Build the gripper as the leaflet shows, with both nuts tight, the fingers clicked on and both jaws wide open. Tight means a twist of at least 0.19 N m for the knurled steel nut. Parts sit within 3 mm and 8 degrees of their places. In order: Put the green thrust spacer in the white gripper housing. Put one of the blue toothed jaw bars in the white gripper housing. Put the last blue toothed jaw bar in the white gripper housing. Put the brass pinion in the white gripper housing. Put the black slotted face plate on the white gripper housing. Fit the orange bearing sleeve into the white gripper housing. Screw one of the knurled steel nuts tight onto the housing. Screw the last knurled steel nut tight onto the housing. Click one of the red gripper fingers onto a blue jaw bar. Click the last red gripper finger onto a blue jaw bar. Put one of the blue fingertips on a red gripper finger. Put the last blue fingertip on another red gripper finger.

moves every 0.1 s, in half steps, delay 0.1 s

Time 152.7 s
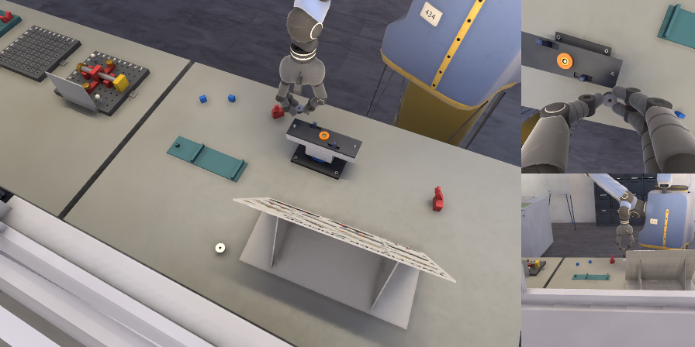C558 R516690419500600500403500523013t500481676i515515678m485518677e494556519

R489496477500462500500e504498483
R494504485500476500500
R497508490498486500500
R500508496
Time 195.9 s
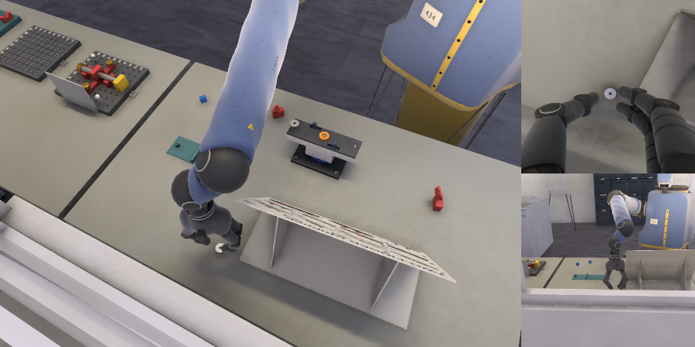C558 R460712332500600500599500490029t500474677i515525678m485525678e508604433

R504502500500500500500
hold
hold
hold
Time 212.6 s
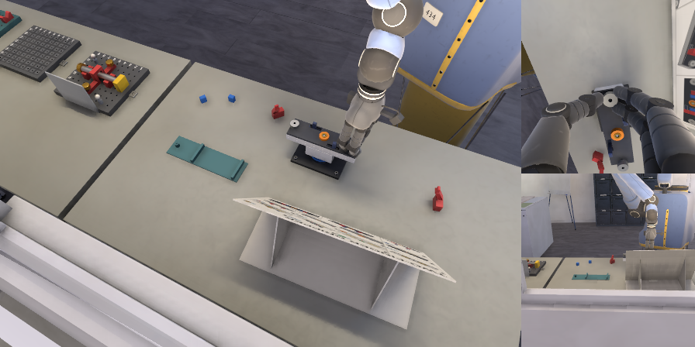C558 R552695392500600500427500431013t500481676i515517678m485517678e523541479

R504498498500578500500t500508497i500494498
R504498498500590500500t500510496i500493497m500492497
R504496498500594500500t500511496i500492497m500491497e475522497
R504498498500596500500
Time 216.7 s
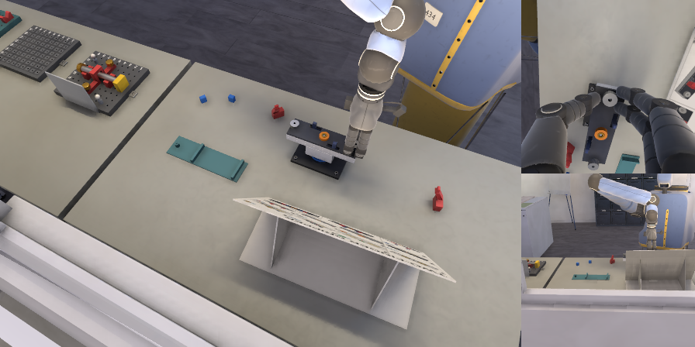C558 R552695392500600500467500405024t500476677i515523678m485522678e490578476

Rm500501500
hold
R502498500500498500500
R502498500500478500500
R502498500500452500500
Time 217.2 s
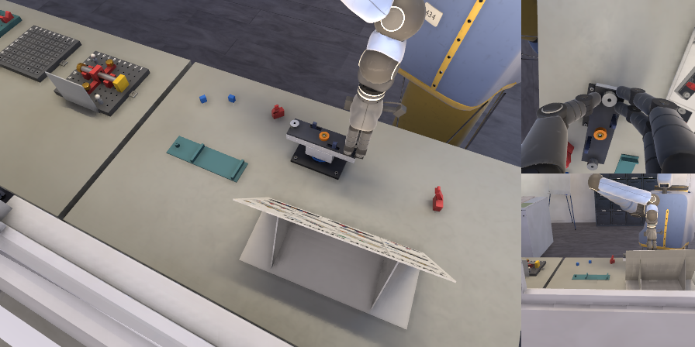C558 R552695391500600500470500405024t500477676i515523678m485522678e491578476

R502496500500428500500e505488505
R500496500500412500500
R502498500500406500500e509482505
R502498498500406500500t500499500
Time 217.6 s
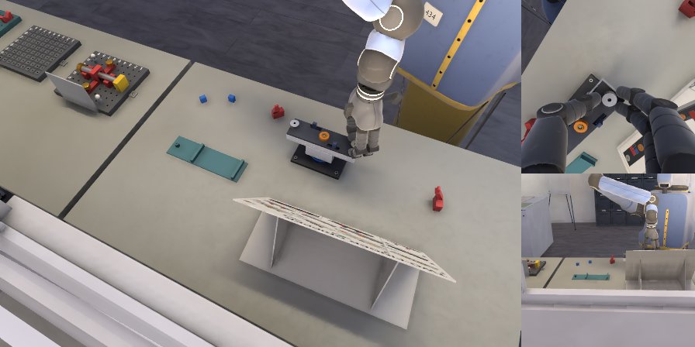C558 R552695391500600500536500407024t500477676i515523678m485522678e492574478

R500496498500406502500
R502498498500406502500e512482503
R502498498502406502500
R502498498502406502500e512482503
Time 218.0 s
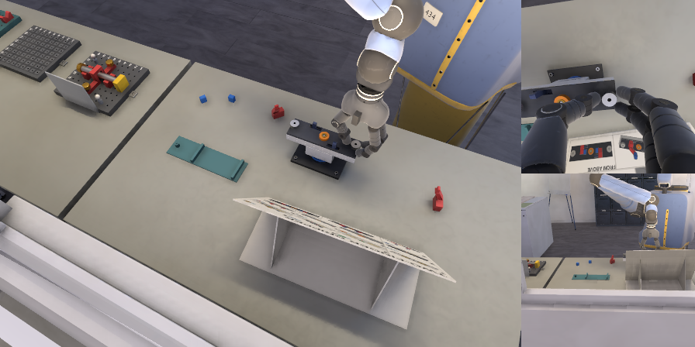C558 R551695391500600500584500446024t500476677i515523678m485522678e494571478

R504498498500406500500
R502498500500406500500e512482503
R502498500502406500500
R504496498502406500500e514480500
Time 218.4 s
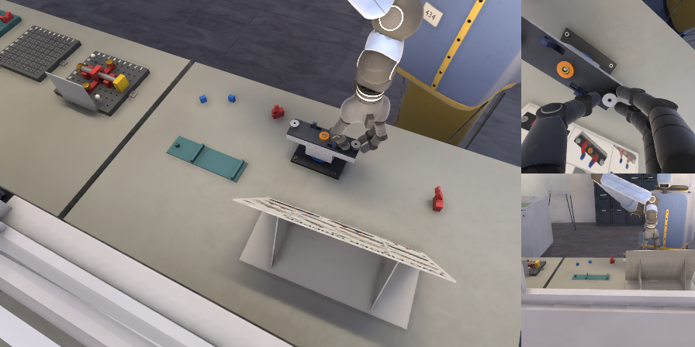C558 R551695391500600500597500524024t500476677i515523678m485522678e498565478

R504498498500406500500
R504496498500406502500e516480502
R504498500500406502500
R506498499500406500500e516480502
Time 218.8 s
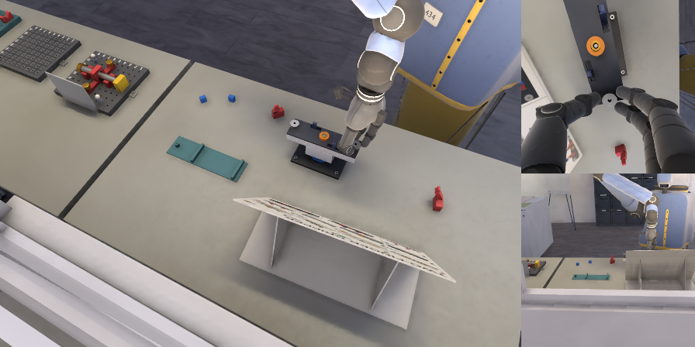C558 R551695390500600500564500577024t500476677i515523678m485522678e501562478

R506498499500404500500
R504498500500406500500
R504498500500406500500m500501500e518482500
R504498500500406500500
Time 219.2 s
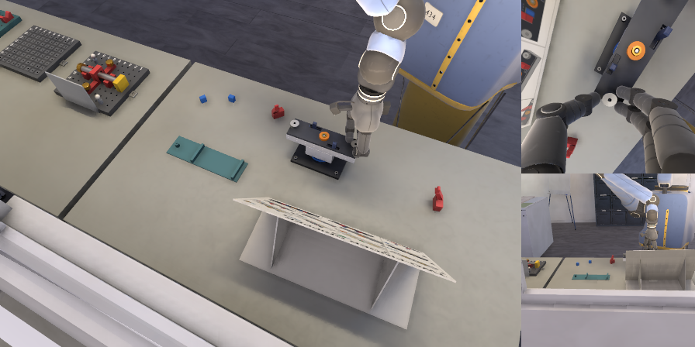C558 R552695390500600500497500600024t500476677i515523678m485522678e505557478

R504496502500406502500
R504498502500406502500e522480499
R504498502502406500500
R504498500502406500500e520480500
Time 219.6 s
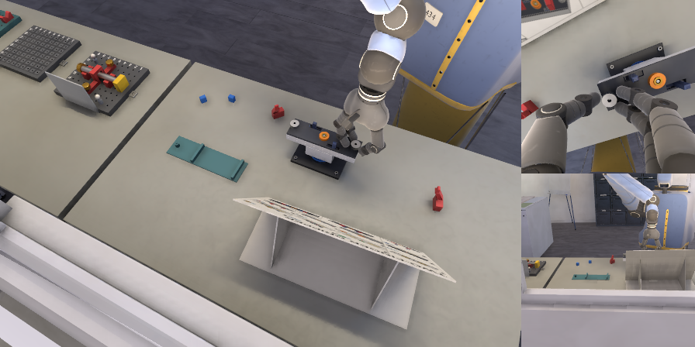C558 R552695391500600500425500566025t500476677i515523678m485523678e512551478

R502498500500406500500
R504498502500406500500e520480502
R504498503500406500500
R504498502500406500500
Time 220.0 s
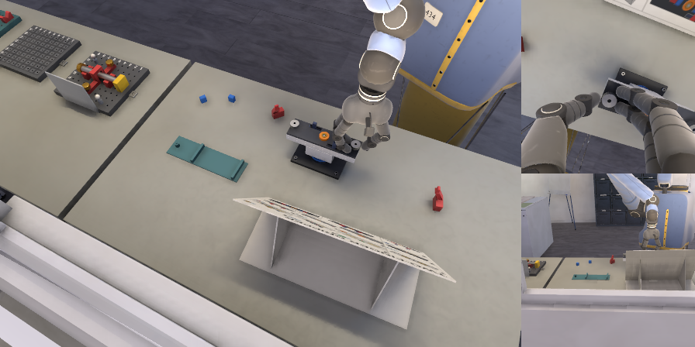C558 R552695391500600500400500509025t500476677i515523678m485523678e516547478

R502498502500406502500e524482499
R502496502500408502500t500503500i500497500m500496500
R502498502502416500500t500505500i500495500m500495500e524484497
R502500502502430500500m500495500
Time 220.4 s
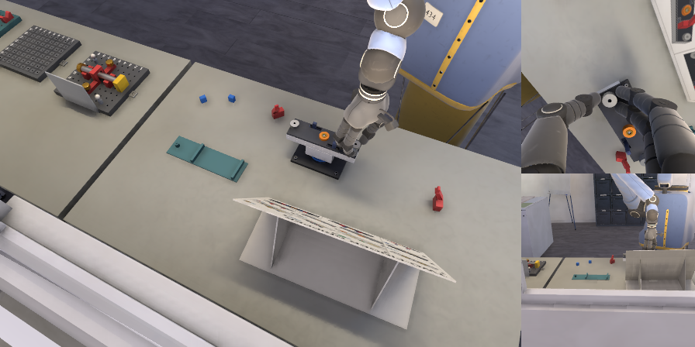C558 R552695391500600500419500442022t500477677i515521678m485521678e521543478

R502500500500460500500t500505500i500495500m500495500
R502498500t500499500i500495500m500499500
R502498500500498500500t500502499i500498499m500498499
Rt500507498i500496498m500495498
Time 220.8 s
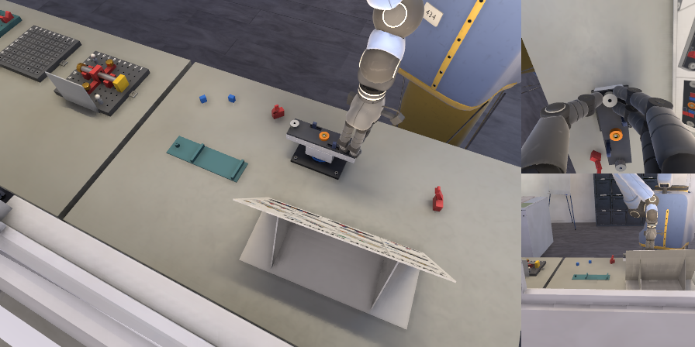C558 R552695391500600500436500423016t500479677i515517679m485518678e524541478

Rt500509497i500495498m500494498
R504498500500504500500i500495498
R504498500500526500500t500508497i500494498m500493498
R504498498498552500500
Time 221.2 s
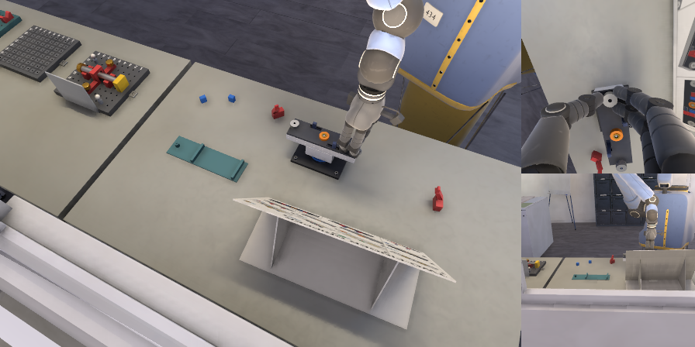C558 R552695392500600500433500426014t500481676i515517678m485518678e524541478

R504498498498574500500i500493498e480516498
R504498498500588500500t500509496m500492497
R503498496500594500500t500511496i500492497m500492497
R504498498500594500500m500491497
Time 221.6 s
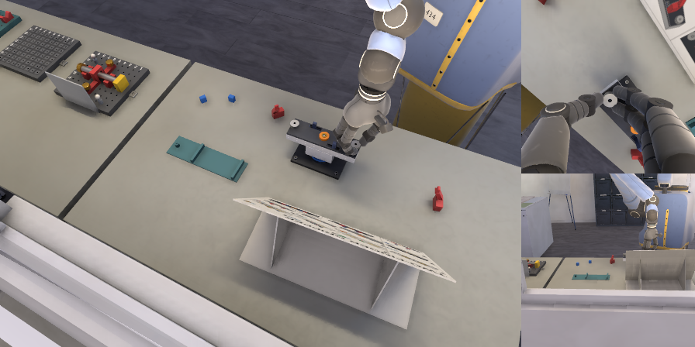C558 R552695391500600500401500484013t500481676i515517678m485517678e518545478

R504498498500594500500i500492497e475522497
R502498498500594500500
R502498498498594500500
R502498498498594500500e476524499
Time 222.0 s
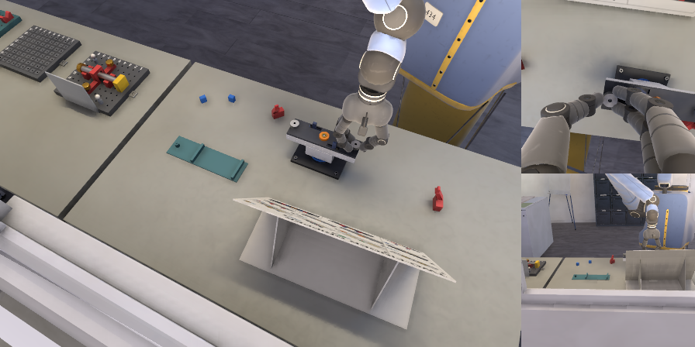C558 R552695390500600500416500554013t500481676i515517678m485517678e512550478

R502498498500594500500
R502498498500594500500
R500498498500596500500e478524499
R500498498498596500500
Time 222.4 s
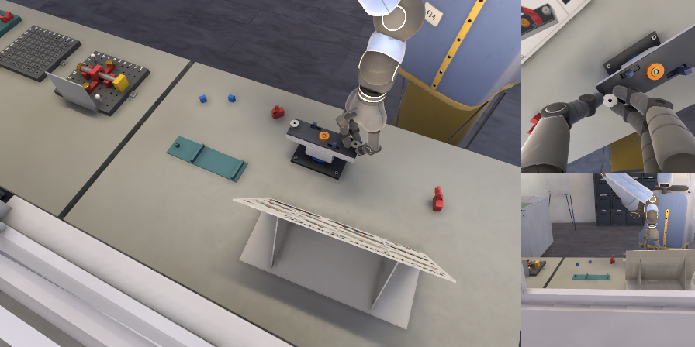C558 R552695390501600500472500596013t500482676i515517678m485517678e508555478

R502498500498594502500
R500498500500594500500e478524499
R500498500500594500500
R502498500500594500500
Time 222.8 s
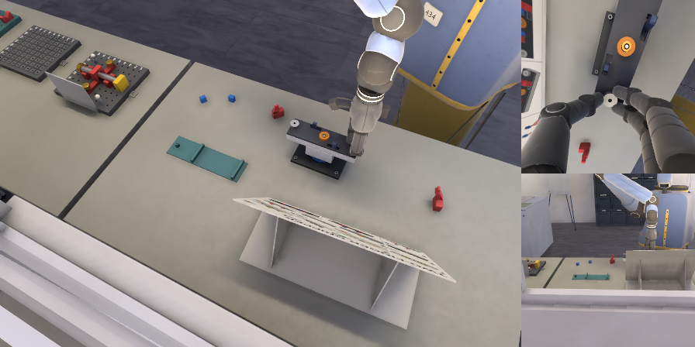C558 R551695390500600500543500590013t500482676i515517678m485517678e503560478

R502498500498594500500e480524500
R502498502498596500500
R502498502500596500500e482522500
R502498502500594500500
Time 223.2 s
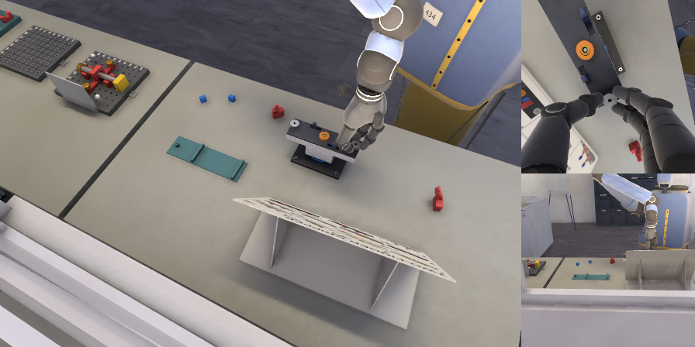C558 R551695391500600500588500547013t500481676i515517678m485517678e500564478

R502498502500594500500
R502498502500594500500e484522500
R502498502500594500500
R504498502500594500500e484522498
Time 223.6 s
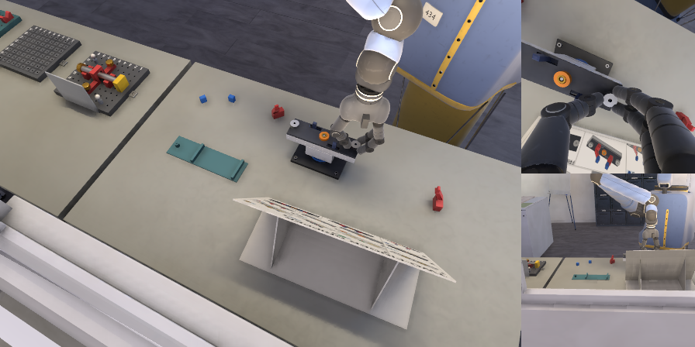C558 R551695391500600500595500468013t500481676i515517678m485517678e495570478

R504498502498594500500
R504500500498596500500e486522498
R504498500500596500500
R506498499500594500500
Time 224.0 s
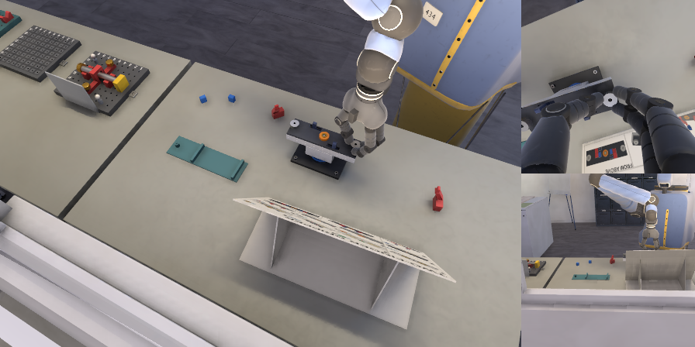C558 R551695392500600500550500413013t500482676i515517678m485516678e493574477

R506498499500594500500e488522497
R504500500498592500500t500508497i500494498m500495498
R504500500498582500500t500503499i500498499m500498499e488518501
R504500500498568500500t500499500i500501500m500501500
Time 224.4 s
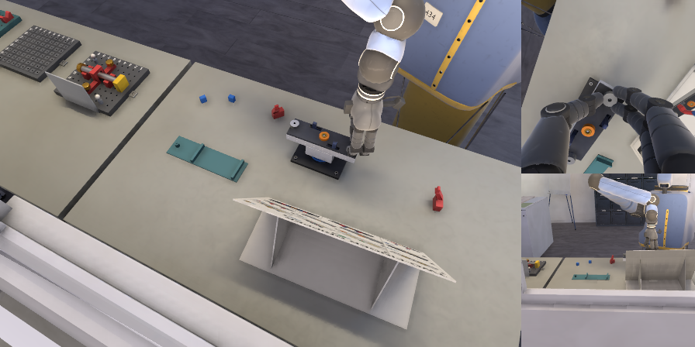C558 R552695392500600500484500401014t500481676i515517678m485517678e491578477

R504500500500540500500t500498500i500502500m500502500
Rt500497500i500503500m500503500
Rt500496500i500504500m500504500
Rt500496500i500504500
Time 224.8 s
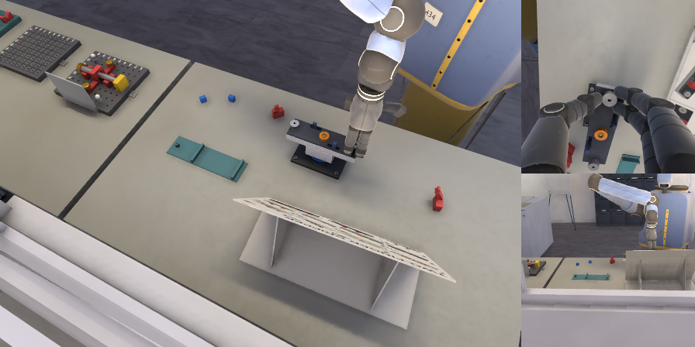C558 R552695392500600500467500406019t500478676i515520678m485520678e490579476

R502498500500494500500t500496500i500504500
R502498500500472500500m500502500
R502498498500444500500t500499500i500501500e503490506
R502498498500424500500t500501500
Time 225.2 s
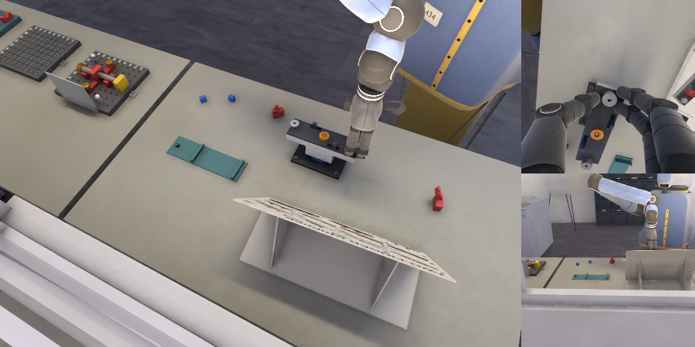C558 R552695391500600500488500401025t500475676i515523678m485522678e491577477

R502498500500412502500m500501500e509484505
R502498500500406502500
R502498500502406500500e509482505
R500498500502406500500
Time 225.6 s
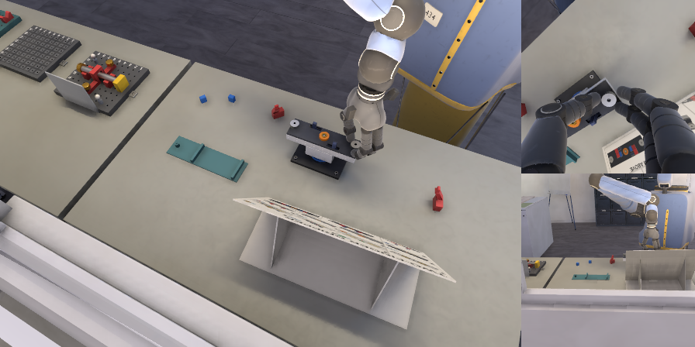C558 R551695391500600500555500416025t500476676i515523678m485522678e493573477

R502498498500406500500
R502498498500406502500e510482503
R502498498500404502500
R504498498500406500500e512480503
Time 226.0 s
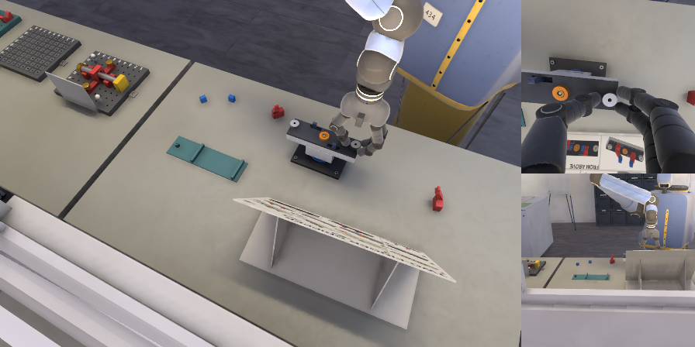C558 R551695391500600500597500474025t500476676i515523678m485523678e496569478

R502498498502406500500
R502496498502406502500
R502498500500406502500i500493498e514482502
R500498500500406500500i500490497
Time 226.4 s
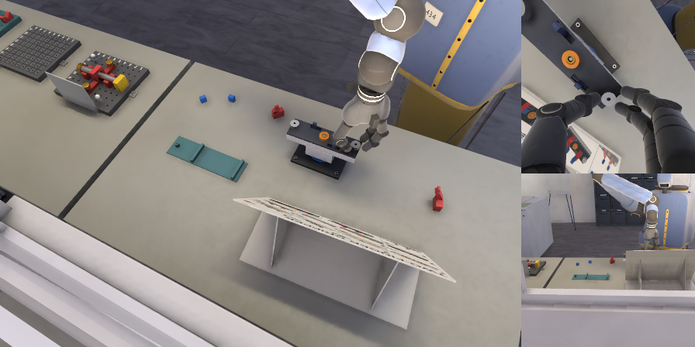C558 R552695390500600500593500536028t500476676i515531680m485523678e498566477

R500498498500404500500i500488497e516480502
R502498496500404500500i500489497
R503496496500406502500i500487497
R502498498500406502500t500502500i500492498m500498500e518480500
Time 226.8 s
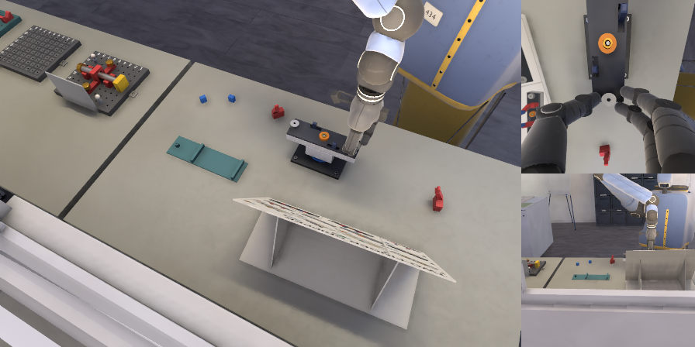C558 R552695391500600500538500593029t500476676i515532680m485523678e503560478

R502498498500406500500t500506498i500488496m500495498
R502498496498404500500t500510497i500482495m500492498e519478504
R497498494498404502500t500510496
R489498493498402504500t500508497i500474494m500496499
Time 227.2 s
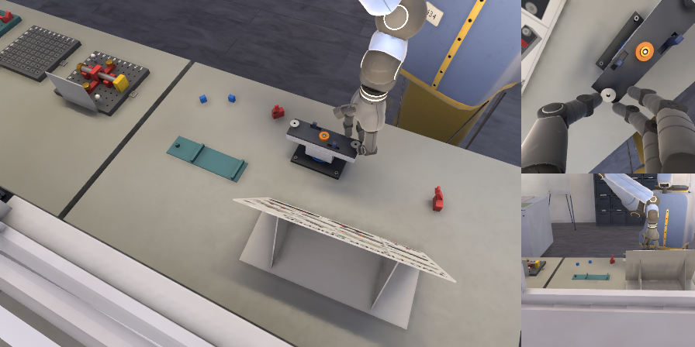C558 R555695392501600501477499597027t500481675i515543681m485517676e507556478

R478498487496398502500m500498499e521476506
R467498476494394503500t500501500e527470507
R493504489500514500500e496504498 B500500500
Re488514497
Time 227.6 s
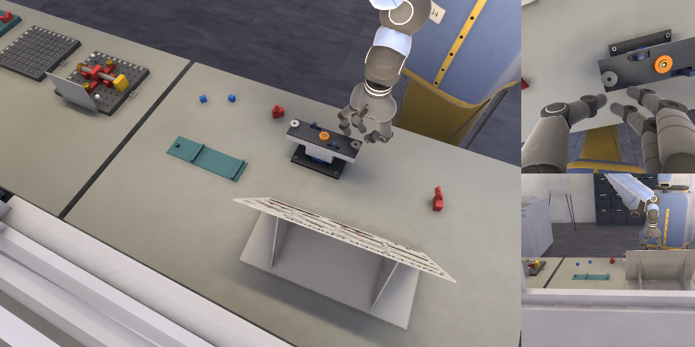C558 R557695397504600506436498577017t500487673i515538681m485514675e510554478

hold
hold
hold
R501498494492490503500
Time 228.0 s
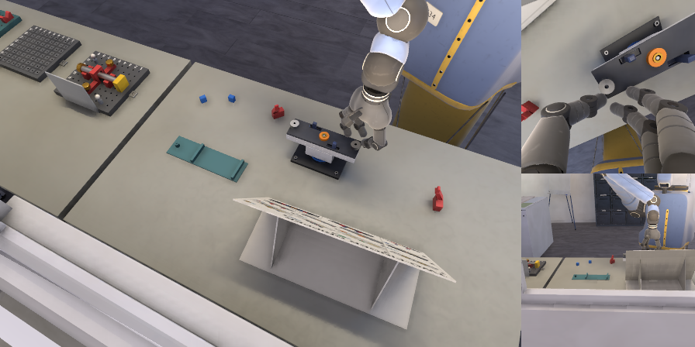C558 R557695395504600507449496586018t500486673i515540680m485514675e509554476

R502496496
R502496496
R503496496
R504498498
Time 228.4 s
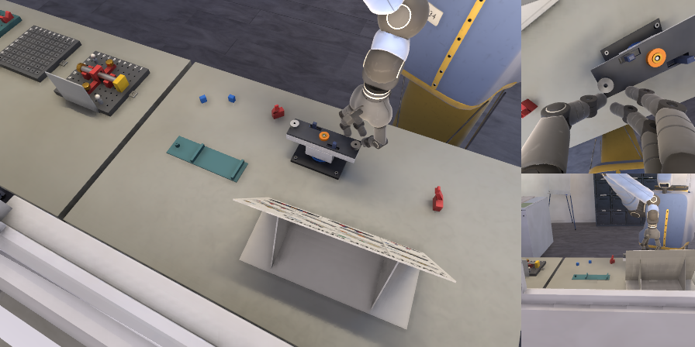C558 R557695396503600505447497585017t500486673i515538680m485514675e509554478

R504498498
R504496500
hold
R506496497t500487504i500488498m500511503
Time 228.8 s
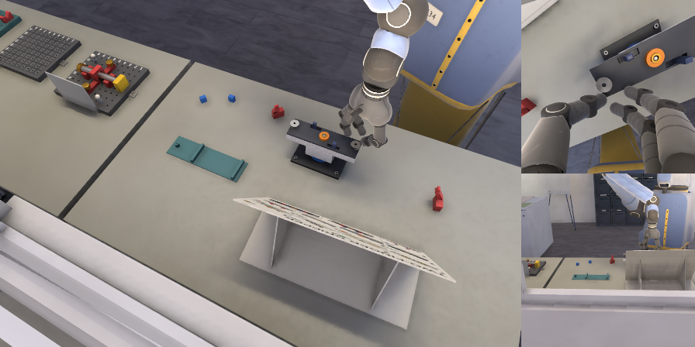C558 R556695396503600505447498584016t500486673i515535680m485514675e509553478

R503494496i500488498
R502490496i500487497
R502484498i500485497
R502478498i500484495
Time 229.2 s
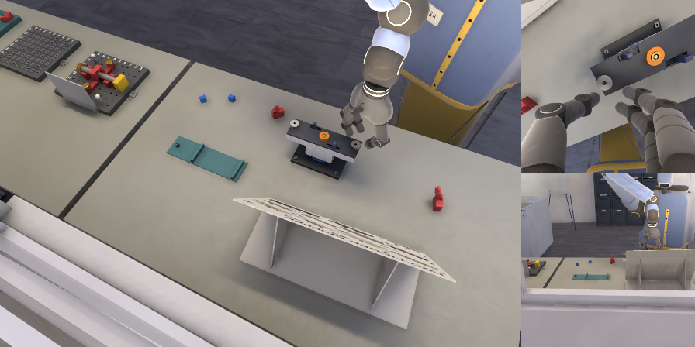C558 R557694397503600505446498584032t500474677i515533680m485524678e509553479

R504474500i500492498
R504474502500498500500i500503501
R502480502500488500500i500506502
R500488498498474500500
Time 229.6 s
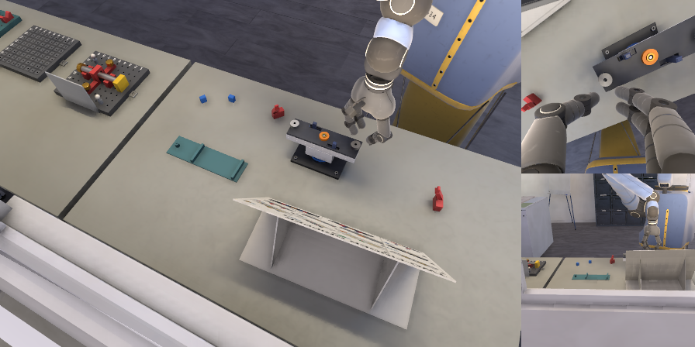C558 R557689396503600504443499582028t500474677i515523678m485525678e510550482

R499494494498456500500e512488501
R499496494498442500500
R499496494498436500500
R497498494498436500500e514488500
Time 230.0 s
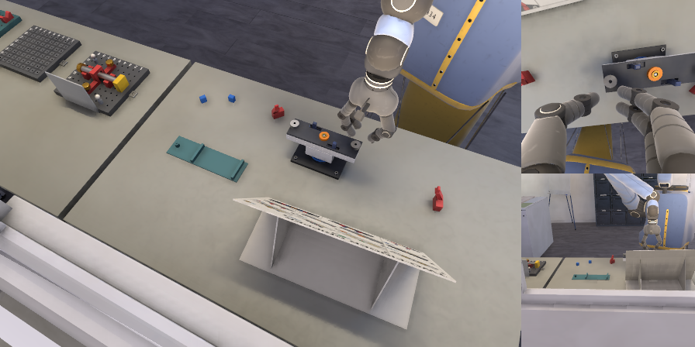C558 R556688395502600503418500558029t500474677i515525678m485525678e513548483

R497498492498436500500
R499498492498434500500
R497500494498434500500e512488501
R497500494496436500500
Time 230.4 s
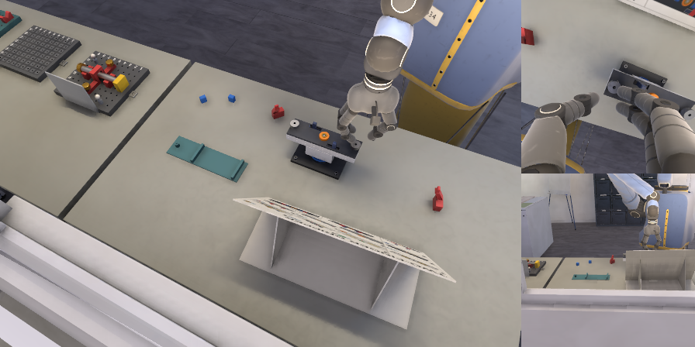C558 R555689394501600502400501505029t500474677i515525678m485525678e517544482

R497500492498436500500e514488500
R497500492498436500500e516490496
R499500492498440500500e512490497
R500502496498446500500e510494497
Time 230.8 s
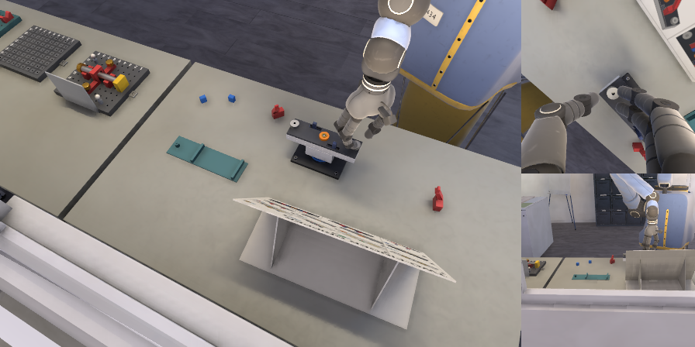C558 R553689392501600500409501458029t500474677i515525678m485525678e521541482

R500502496498456502500
R500502496498468502500
R500500498500478500500
R502500500500484500500
